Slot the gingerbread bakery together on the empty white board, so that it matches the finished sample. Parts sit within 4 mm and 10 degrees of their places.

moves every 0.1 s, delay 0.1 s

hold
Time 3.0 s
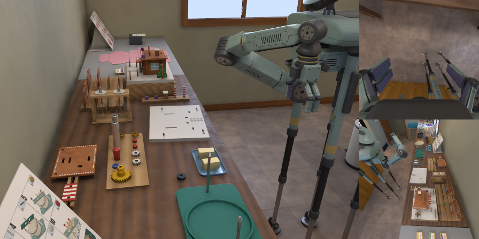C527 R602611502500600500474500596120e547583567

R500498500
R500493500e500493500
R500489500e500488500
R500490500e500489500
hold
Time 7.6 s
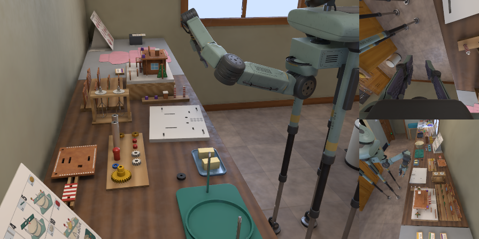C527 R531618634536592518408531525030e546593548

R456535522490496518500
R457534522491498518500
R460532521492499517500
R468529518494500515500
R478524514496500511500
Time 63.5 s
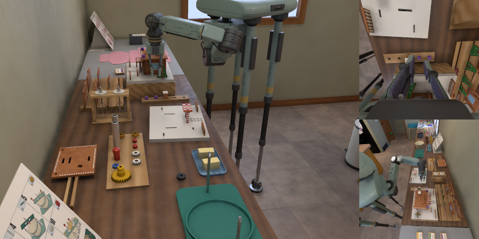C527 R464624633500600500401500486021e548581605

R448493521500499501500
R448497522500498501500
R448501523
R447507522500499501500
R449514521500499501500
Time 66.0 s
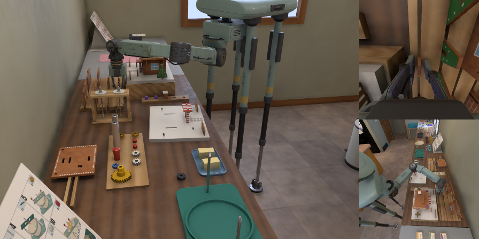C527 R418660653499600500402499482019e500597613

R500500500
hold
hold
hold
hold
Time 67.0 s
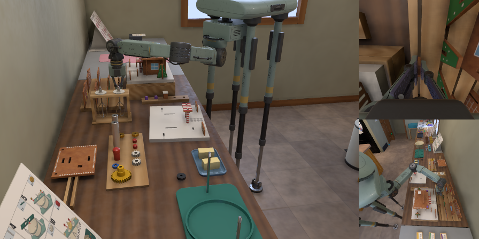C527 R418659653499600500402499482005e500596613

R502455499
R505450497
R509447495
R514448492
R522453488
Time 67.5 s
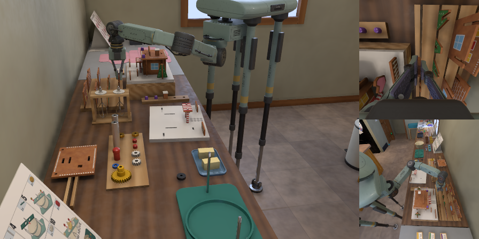C527 R422633651499600500402499482005e505584615

R529458484500501500500
R536467479
R542476476500501499500
R546486474500502499500
R548493473
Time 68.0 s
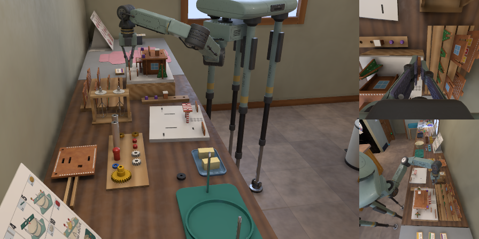C527 R441617640498600500401498484005e524578610

R549501473500502499500e550504487
R549507473
R548511473500501499500
R548514473500501499500
R547518473500502499500
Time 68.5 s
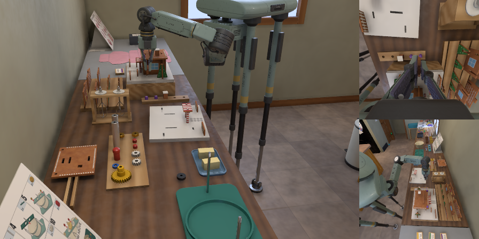C527 R466620627498600500401498486005e551583604

R546520475
R546523475500501499500
R545524475500501499500e551514507
R543525476500502499500e550505514
R543527476e550511515
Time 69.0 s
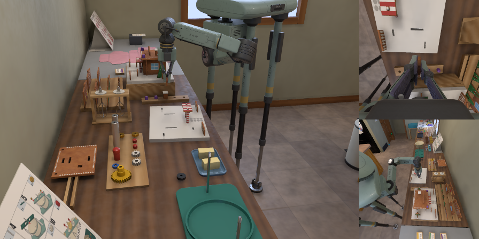C527 R489632614499600500401499489005e577592606

R542529477e546512517
R540531477500501499500e543509519
R536531480e536512517
R531532483500501500500e530519514
R521530489
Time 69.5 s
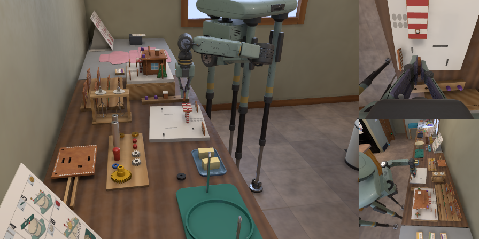C527 R508648603499600500400499491005e597600614

R512526494
R504516498
hold
hold
hold
R500501500
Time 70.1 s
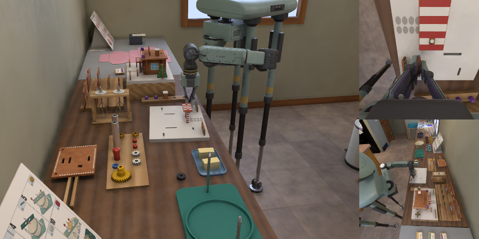C527 R511655602499600500400499491005e601604616

R500503499
R500505499
R500506499500500499500
R500506500
R500506500
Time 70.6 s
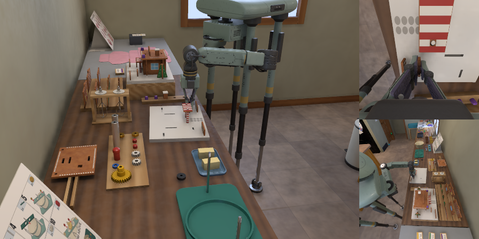C527 R511657601500600500400500491005e600605615

R500506500
R500506500
R500507500
R500509500
hold
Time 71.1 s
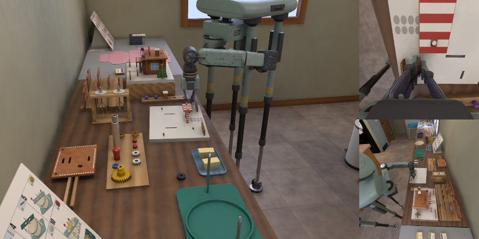C527 R511659602500600500400500491005e600606615

hold
hold
R500500500500500500500
hold
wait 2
R500500500500500500515
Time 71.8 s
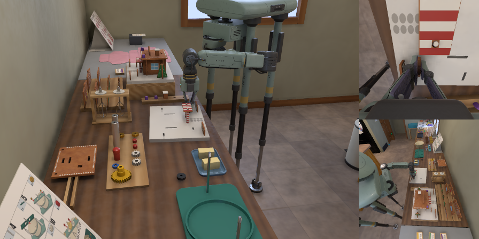C527 R511660602500600500400500491005e600606615

hold
hold
hold
hold
hold
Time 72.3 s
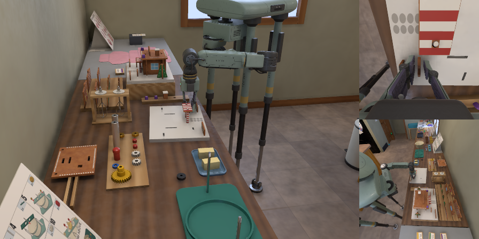C527 R511660602500600500400500491021e600606615

R500495500
R500482499499500500500
R497469500
R490459502
R479456506
R466462511
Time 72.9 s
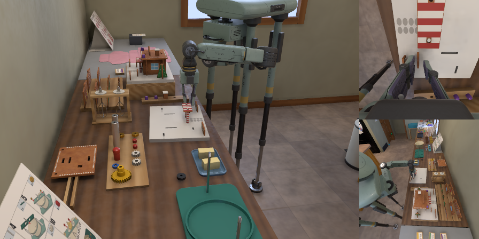C527 R509647602500600499400500491021e596598614

R457470515
R451477518500499500500
R450481519
R450485521500499501500
R449486523
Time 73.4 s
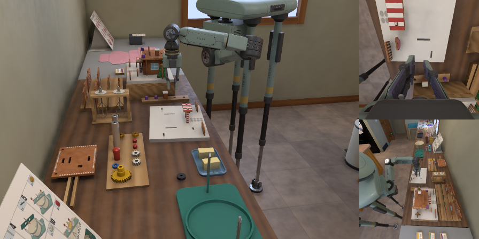C527 R486633610500600499400500490021e572586607

R451489524500499501500
R450490526e446494494
R451492528500499500500e445500495
R452494530500499501500
R453495531
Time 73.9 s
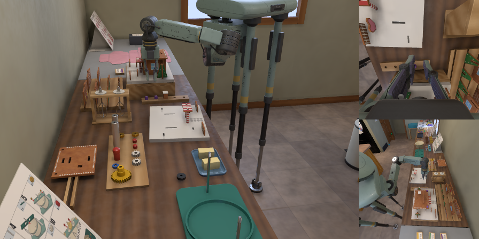C527 R460627624500600500401500488021e544583605

R455496533500499501500e449496508
R457497535e446506508
R457499538500498501500e447507511
R461501539
R463501541499499501500
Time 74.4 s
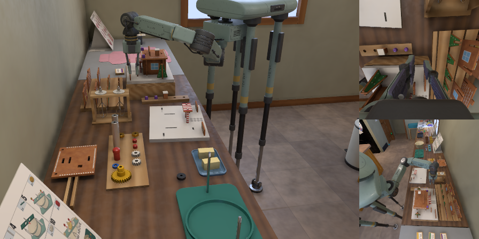C527 R437626642500600500401500486021e517583610

R465504543499499501500
R467506545500499501500
R470508548500499501500
R474510547500499501500
R477514550500499501500
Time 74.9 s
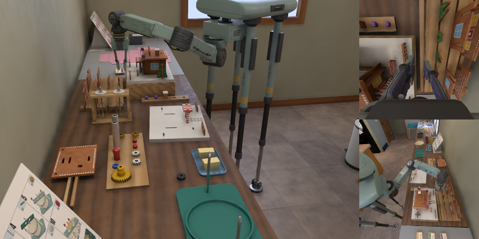C527 R420628665500600499401500484021e496582623

R481520548
R486525542500499500500
R490529535
R494529521
R497525510
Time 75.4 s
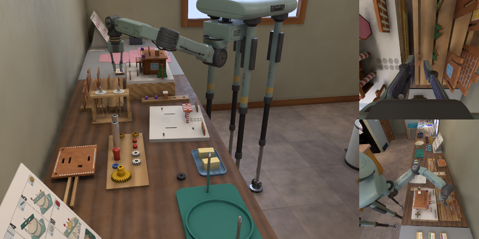C527 R412640686501600498401500483021e483587633

R500514502
hold
R500500499500499501500
hold
hold
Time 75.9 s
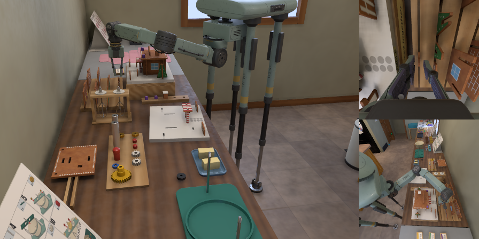C527 R411646687500600499402499482021e482589632

R500513501501500500500
R499525502501499500500
R499529502
R500524501
R500514500
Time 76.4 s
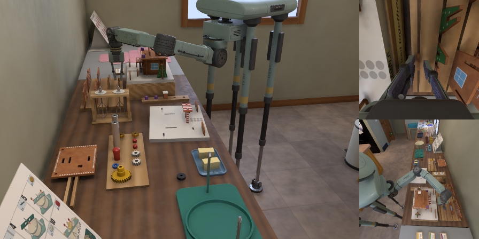C527 R411655688500600499402500481021e481593631

hold
R500501500
R501500500500500500479
hold
hold
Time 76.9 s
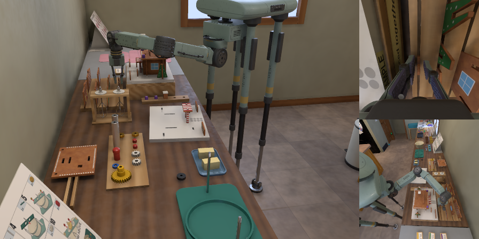C527 R411657688500600499402499481017e481594630

hold
hold
hold
hold
hold
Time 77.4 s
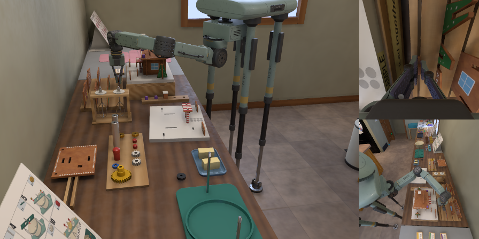C527 R411657688500600499402499481005e481594630

hold
hold
R500485500
R500469499
R500455494
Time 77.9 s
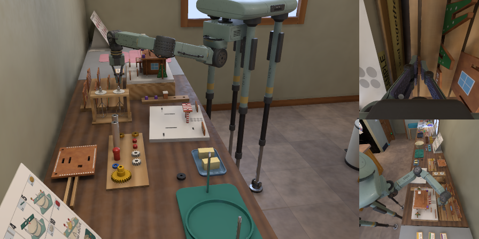C527 R411653688500600500402500481005e482591631

R499450487
R499451476
R499456468
R500461461
R501465457500501499500
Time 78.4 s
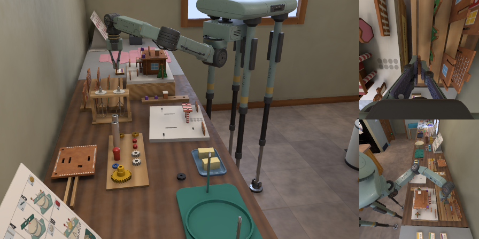C527 R411629677499600500402499481005e488582629

R503469454
R504472452500501500500
R506474450
R508477449
R510480449499501500500
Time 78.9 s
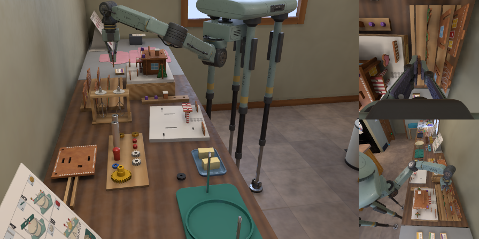C527 R414614652499600500402499483005e497579624

R512482449
R516483448
R518485449500501499500
R520487450
R523489450
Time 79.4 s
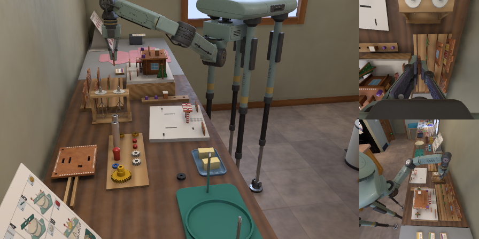C527 R421605626500600500401500485005e506577618

R526491451499501500500
R529492453
R533494454500501500500
R535497455500501500500
R537499458
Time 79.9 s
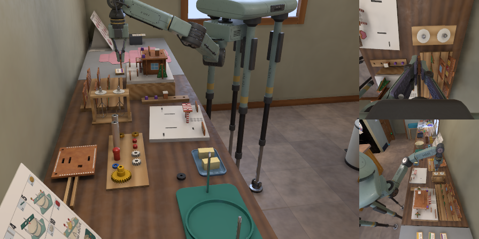C527 R437601601499600500401499486005e520577612

R540501460499501499500e534499490
R543503463
R545505465500501500500
R545508468501501500500
R546510470
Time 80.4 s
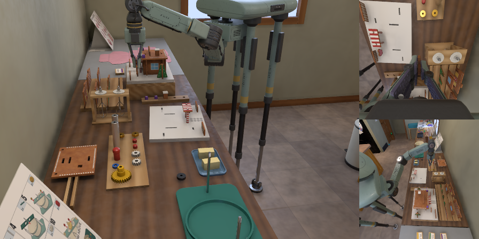C527 R458602582499600500401499488005e539579607

R547513472500501499500
R548515475
R548518477500501499500
R549520479
R547523482500501500500
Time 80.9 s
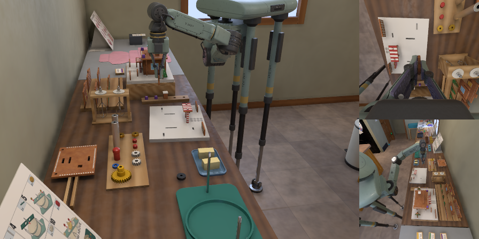C527 R483610568500600500401500490005e560585604

R546527484
R545532485e543508509
R542537488e539506510
R537541490500501499500
R530544492
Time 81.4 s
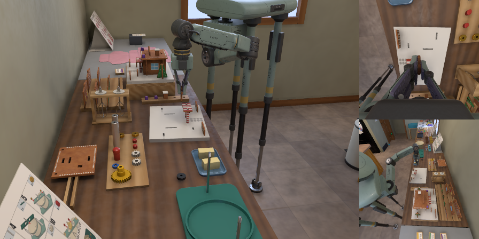C527 R506626561500600499400500490005e581592608

R523547494
R516547497
R509540499
R503531499
R501517500
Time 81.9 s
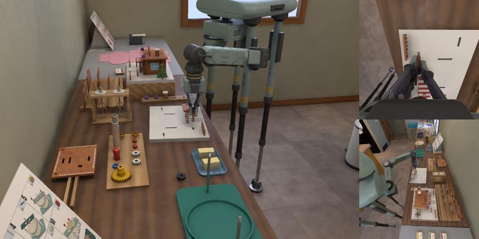C527 R515648559500600499400500491005e589603609

R500506500
R500500500
hold
hold
R500502500
R500504500
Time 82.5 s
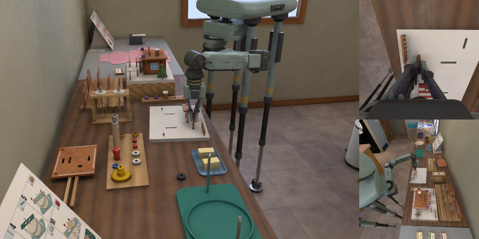C527 R515652559500600499400500491005e589604609

R500506501501500500500
R500506501
R500506500
R500506500
R500506500
